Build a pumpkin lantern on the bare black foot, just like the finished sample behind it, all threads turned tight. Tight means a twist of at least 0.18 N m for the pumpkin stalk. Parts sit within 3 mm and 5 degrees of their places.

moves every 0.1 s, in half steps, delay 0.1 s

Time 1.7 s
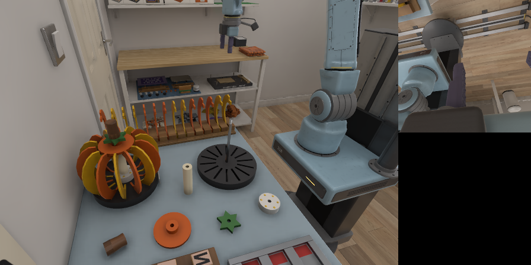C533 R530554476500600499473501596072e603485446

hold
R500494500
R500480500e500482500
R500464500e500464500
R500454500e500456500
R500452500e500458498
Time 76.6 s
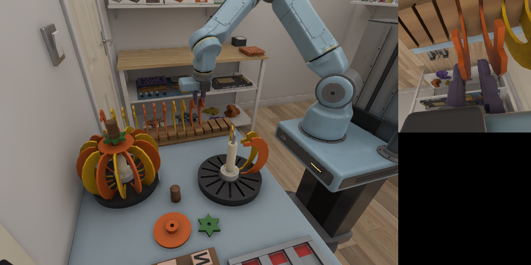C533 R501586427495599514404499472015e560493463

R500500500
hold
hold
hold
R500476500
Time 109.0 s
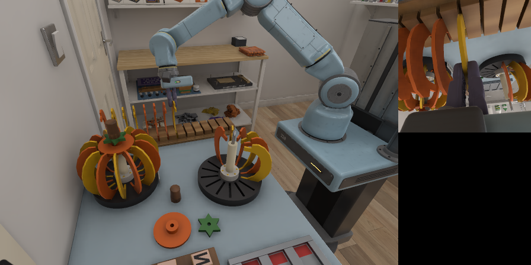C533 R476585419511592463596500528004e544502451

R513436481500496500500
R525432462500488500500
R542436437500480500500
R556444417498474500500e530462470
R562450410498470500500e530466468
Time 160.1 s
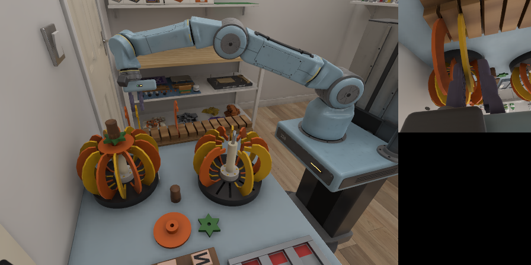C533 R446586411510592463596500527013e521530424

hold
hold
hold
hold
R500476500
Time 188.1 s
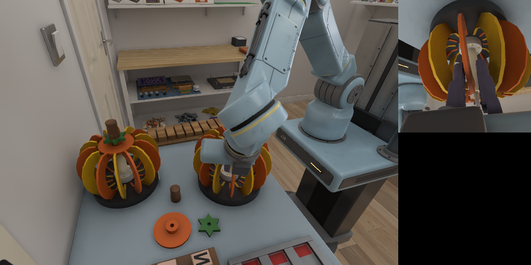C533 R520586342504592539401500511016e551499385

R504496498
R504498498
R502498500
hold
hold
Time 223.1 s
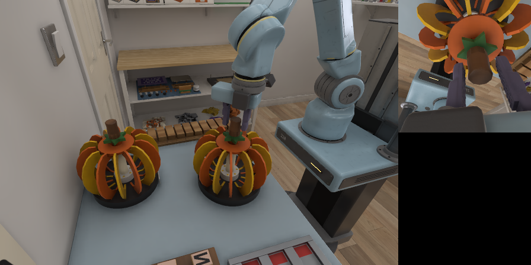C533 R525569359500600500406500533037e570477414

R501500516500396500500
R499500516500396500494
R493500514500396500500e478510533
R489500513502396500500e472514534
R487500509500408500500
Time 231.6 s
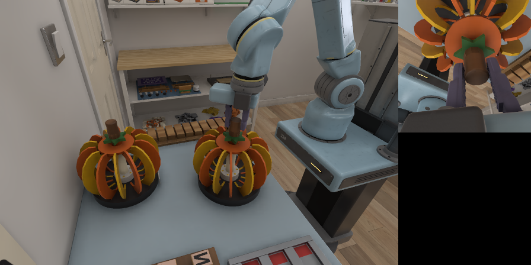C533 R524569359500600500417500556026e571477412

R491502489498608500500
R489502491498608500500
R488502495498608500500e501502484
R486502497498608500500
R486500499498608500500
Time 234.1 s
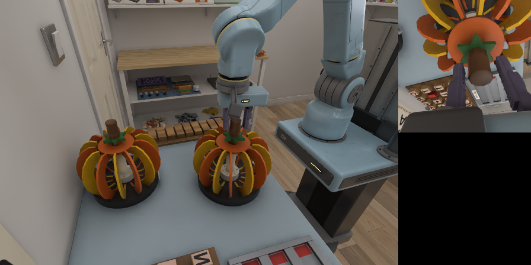C533 R516569360500600500597500524037e575477400

R509500487500392500500
R511500489500392500500e489502519
R515500491502392500500e489502519
R514502495502392500500
R516500497500392500500
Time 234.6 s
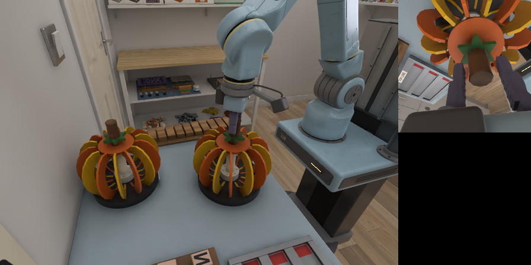C533 R519569357500600500530500595037e572478404

R516500501500392500500
R516500503500392500500
R516500507500392500500
R513500511502392500500
R511500513502392502500e492500530
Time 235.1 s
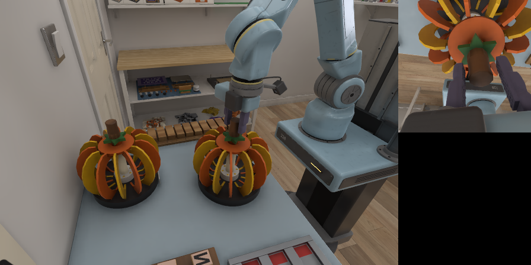C533 R523570357500600500434500576037e571477409

R509500515500392500500
R505500516500392500500
R501500516500394500500
R499500516500396500494
R493502516500396500500
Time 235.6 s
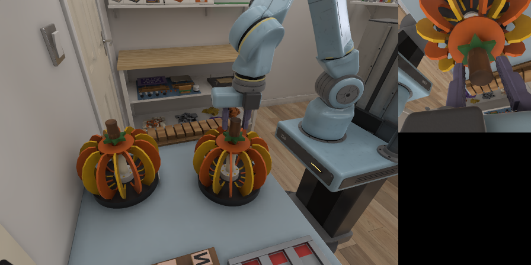C533 R525569361500600500401500484037e568478417

R489502511502396500500
R488500505502408500500
R490500503500428500492e476516522
R494500502500460500500
R498500502500486500500
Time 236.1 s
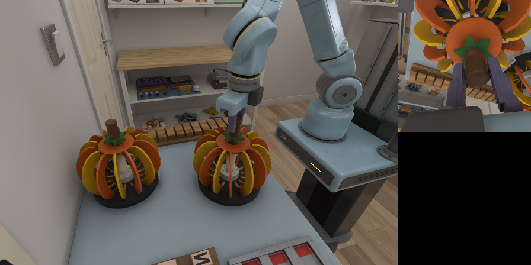C533 R523569363500600500445500416027e562481424

hold
R500500500500500500496
hold
hold
R502500498500528500500
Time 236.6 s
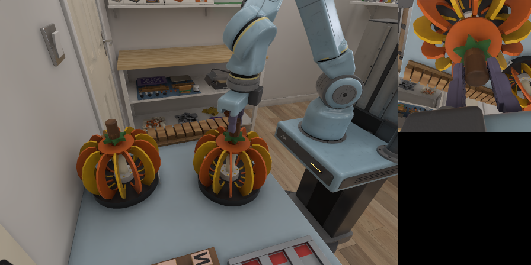C533 R523569363500600500447500415026e562481424

R504502496500558500500
R504502494500582500500
R505502490498598500500
R505502488498606500500
R501502488500608500500
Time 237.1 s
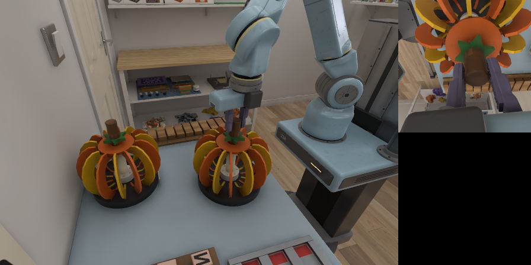C533 R524570361500600500403500477026e567478418

R499502488500610500500
R497502488500610500500
R495500488500608500500
R493500489500608500500e503500478
R489500491498608500500
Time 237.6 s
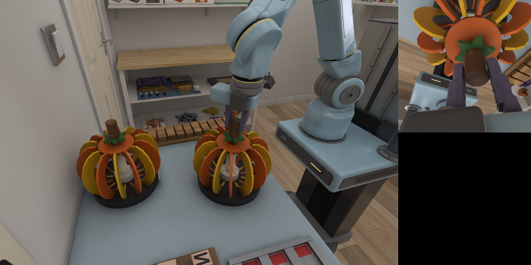C533 R523570358500600500430500572026e570477411

R488500493498608500500
R486500495500608500500
R486500497500608500500
R486500501500608500500
R486500503498608500500
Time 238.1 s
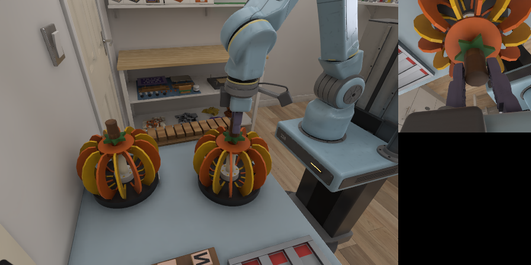C533 R520570357500600500515500599026e572477406

R488500505498608500500
R489500509500610500500
R491500511500608500500
R493500512500608500500
R495500514500608500500
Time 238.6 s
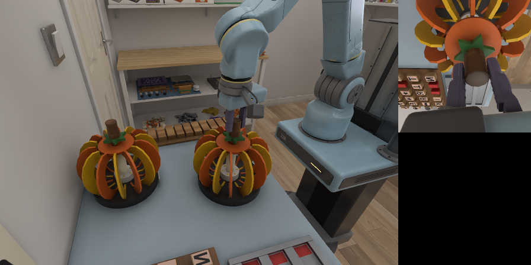C533 R518570360500600500596500529026e575477400

R497500514500606500500e510496495
R499500512500590500500
R501500508500570500500
R500500506500538502500
R500500502500512502500
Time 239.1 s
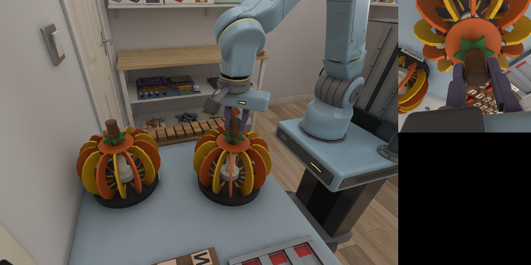C533 R518570362500600500591500458027e577476398

R500500502500502500500
hold
hold
R496500498500472500510
R492500495500442500500
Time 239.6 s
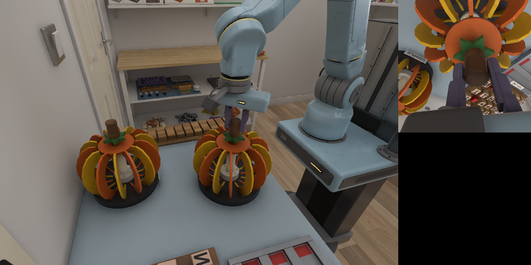C533 R518570362500600500591500459026e577476398

R493500491502416500500
R495500486502400500500
R501500482500394500500
R505502484500392500500
R509502487502392500500
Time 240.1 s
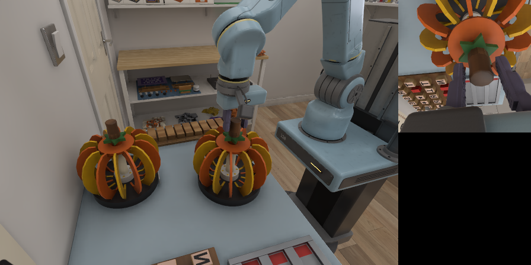C533 R517570358500600500586500552037e573477401

R511500487502392500500e487502519
R515500491500392500500
R516500495500392500500
R516500497500392500500
R516500499502392500500
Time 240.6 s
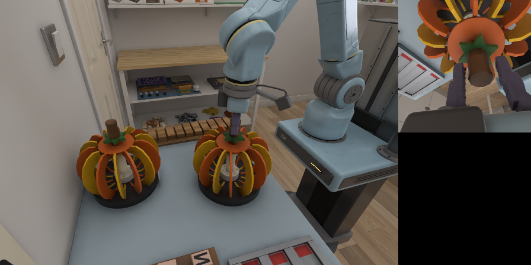C533 R521570356500600500500500600037e571478406

R516500505502392500500
R516500507500392500500
R513500511500392500500
R511500513500392500500e492500530
R507500514500392500500e490502531
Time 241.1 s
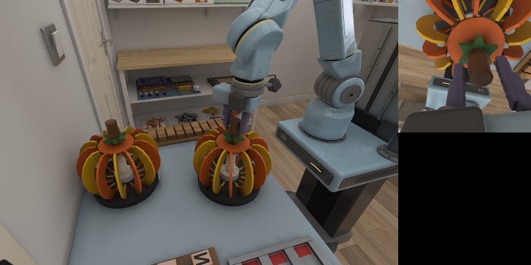C533 R525570358500600500415500552037e570477412

R503500516500392500500e490504531
R503500516502394500500e488504529
R499500516502396500494e486506529
R493502514500396500500e480510531
R489500511500396500500
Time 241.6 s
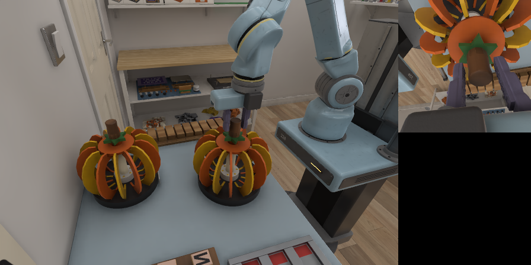C533 R525570362500600500410500456031e566479420

R487500507500408500500
R490500503500428500493
R494500502500458500500
hold
hold
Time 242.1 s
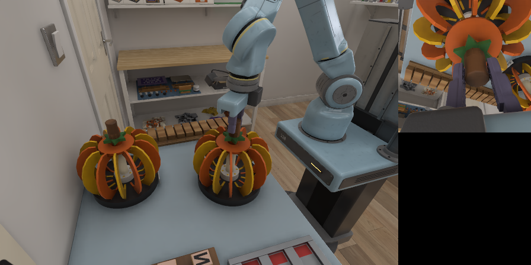C533 R523570363500600500446500416027e562481424

R498500500500500500496
R500500500500508500500
R502502498500532500500
R504502496500562500500
R507502492500586500500
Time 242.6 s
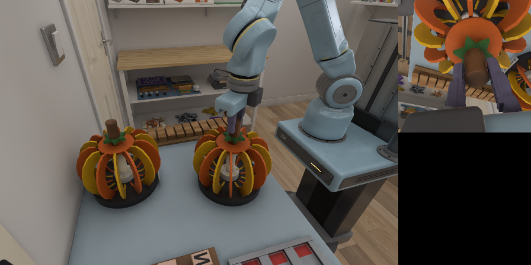C533 R523570363500600500433500426026e563481423

R505502490500600500500
R503502488500608500500
R501502488500608500500
R499502486500608500500e512496475
R497502488500608500500e508498476
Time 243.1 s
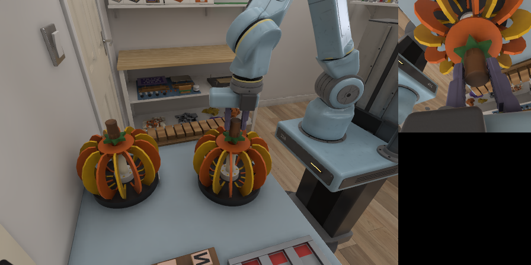C533 R524570360500600500403500523026e569478414

R493502487500608500500e508498474
R491502489500608500500e508498474
R489502491500610500500e506500476
R486502493498608500500
R486502495498608500500
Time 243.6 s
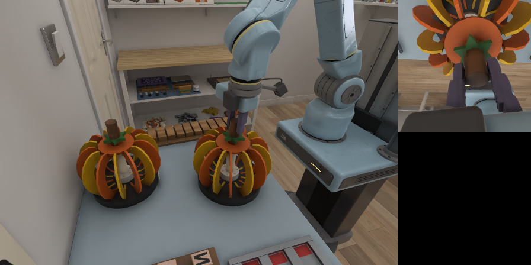C533 R522570358500600500460500591026e570477409

R486502497500608500500
R486502501500608500500
R486502503500606500500
R487502507500608500500
R489502509498608502500
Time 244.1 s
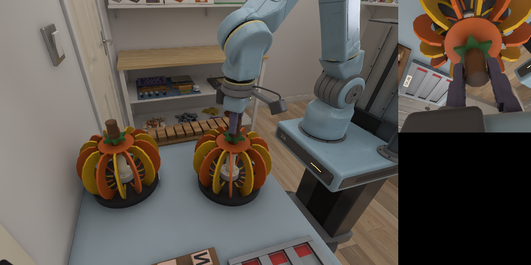C533 R519570358500600500557500582027e572477403

R491502511500608502500
R493502512500608500500
R495502514498608500500
R497502514498602500500e508498495
R499502512500586500500e506498496
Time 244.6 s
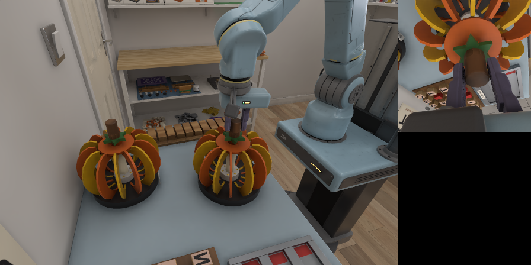C533 R517570361500600500599500486027e576477399

R501500508500564500500
R500500504500532500500
hold
hold
R496500500500472500510
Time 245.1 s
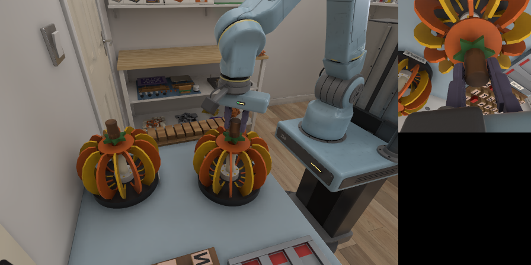C533 R518570362500600500590500457027e577476398

R492500495502442500500
R493500491502416500500
R495500486500400500500
R501500484500394500500
R505502484500392500500
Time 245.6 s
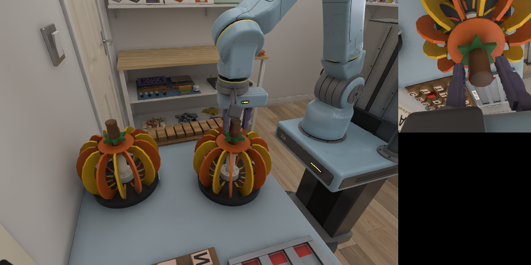C533 R516570360500600500597500523037e574477400

R509502485500390500500
R511500489502392502500
R515500491502392502500e491500519
R516500493500392500500
R516500499500392498500
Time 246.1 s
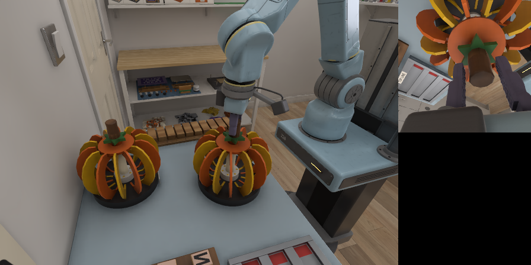C533 R520571356500600500520500598037e571478405

R516500501502392500500
R516500503502390502500
R516500507500392500500
R513500511500392500500
R511500513500392500500e492502530
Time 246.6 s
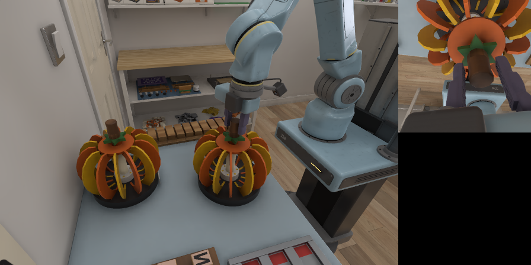C533 R524570357500600500434500575037e570477409

R507500514502392500500e488504531
R503500516502392500500
R501500516500392500500
R499500516500392500494
R493500516500392500500
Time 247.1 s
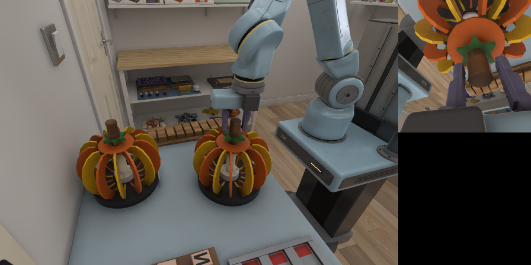C533 R525570361500600500401500483037e568478417

R489500511502394500500
R487502507500410500500e472516526
R490502503500432500488e474514522
R494500502500462500500
R498500500500488500500
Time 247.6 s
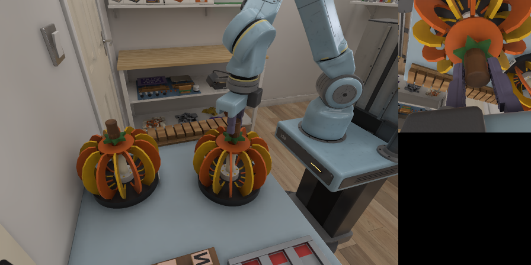C533 R522571363500600500446500416027e561481424

R500500500500498500500
hold
R500500500500500500490
hold
hold
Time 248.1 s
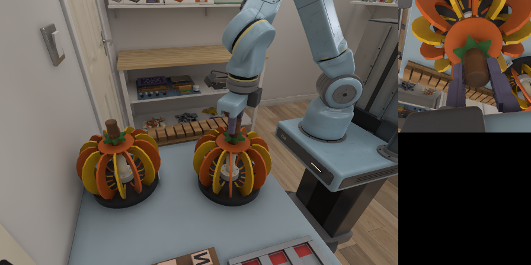C533 R522571363500600500447500415026e561482424

R502500498500528500500
R504502496500558500500
R504502494500580500500
R507502492500596500500
R505502490500604500500
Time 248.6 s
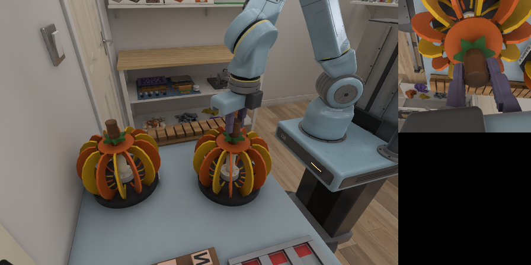C533 R524571362500600500410500457026e565479420

R503502488500606500500
R499502488500606500500
R497502488500606500500
R495502488498606500500
R493502487498610500500e505500478
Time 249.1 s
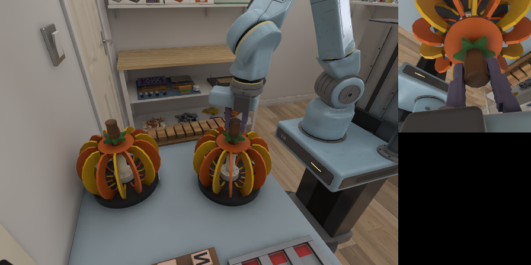C533 R524571359500600500410500544026e569477413

R491502489500610500500e503502480
R489502491500610500500
R486502495498610500500
R486502497498610500500
R486502499498610500500
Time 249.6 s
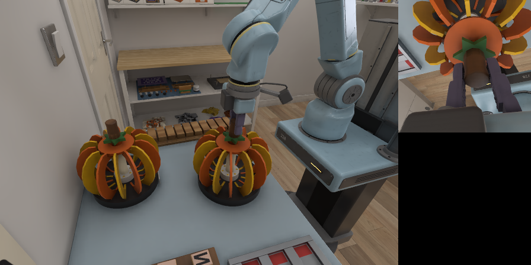C533 R521571357500600500504500600026e571477406

R486502501498608500500
R486502505498610500500
R487502507498610500500
R489502509498604502500
R491502509500594502500
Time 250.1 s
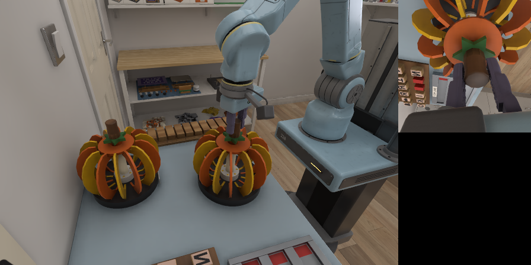C533 R518571358501600500582499557026e573477401

R493502510500582500500
R495502508500570500500
R497502508500556502500
R498502506500544502500
R498502504500534500500e500500504
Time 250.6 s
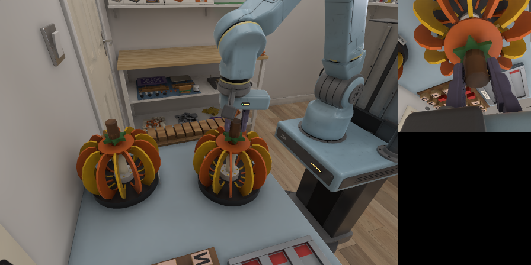C533 R517571361500600500600500495026e576477398

R498502502500526500500
R498502502498518500500
hold
hold
R500500500500500500500
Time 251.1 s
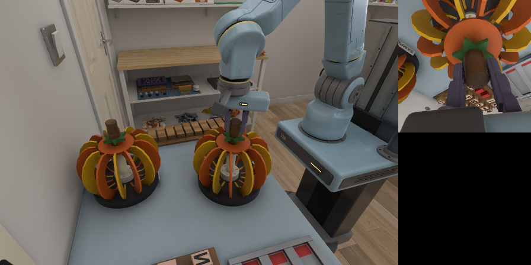C533 R517571361500600500598500479026e576477399

hold
hold
hold
R498500500500500500512
hold
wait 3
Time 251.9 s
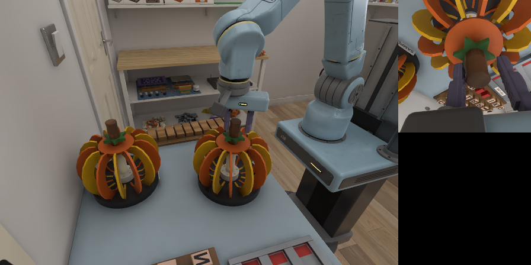C533 R517571361500600500598500479038e576477399

hold
R496496500
R492488501
R494470502
R498454500500500502500
R501454486498498502500
R500470470494496502478
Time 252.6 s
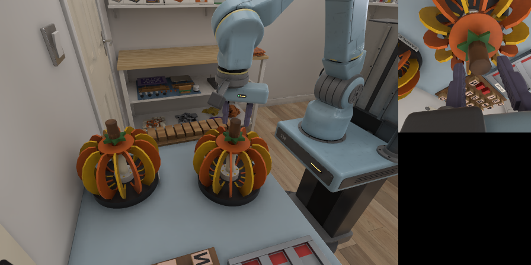C533 R516563361500600499598500479038e578476400

R498504444490492501500
R497534424486486503500
R495554420484486503500
R497558432486488501500
R499548460490494501500
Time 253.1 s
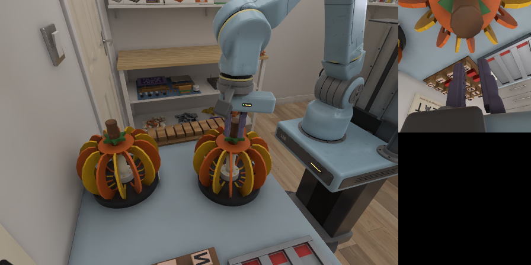C533 R515568346498599489599500487016e574479395

R499538484
R500520498
hold
hold
hold
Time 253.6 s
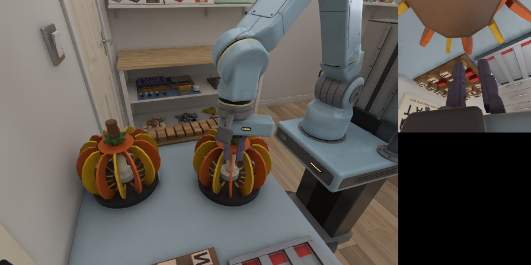C533 R515576340498599485599500490016e569482392

R502508502
R502520500502498498500
R500538500
R500550500
R506536500
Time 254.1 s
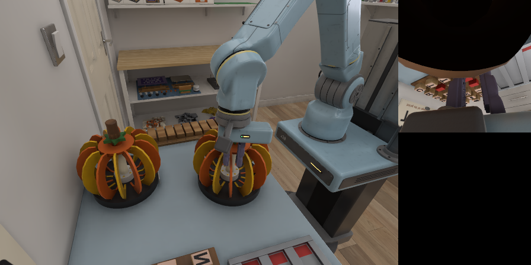C533 R515582340499599486600500491016e568484391

R512514499
R514504499
R512502501
R506502500
hold
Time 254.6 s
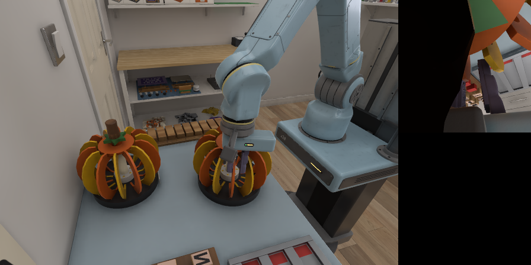C533 R518585341499599486600500490016e567484390

R500500500500500500484
hold
hold
hold
hold
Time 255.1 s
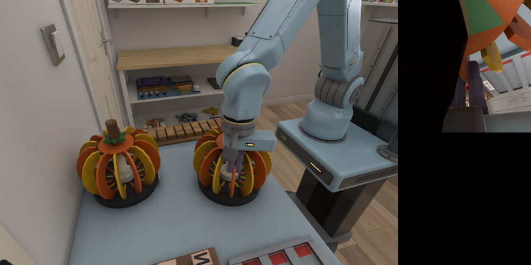C533 R518585341499599486600500490004e567484390

hold
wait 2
R498500500500500500510
R496500500
R494500500
hold
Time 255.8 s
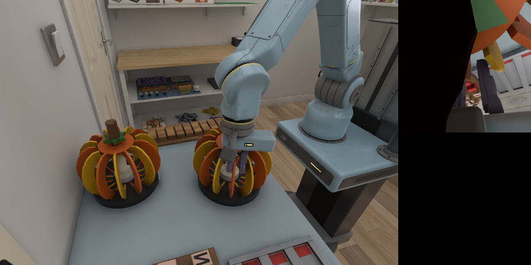C533 R517585340499599486600499490016e567484390

R496498500
hold
R498498502
hold
hold
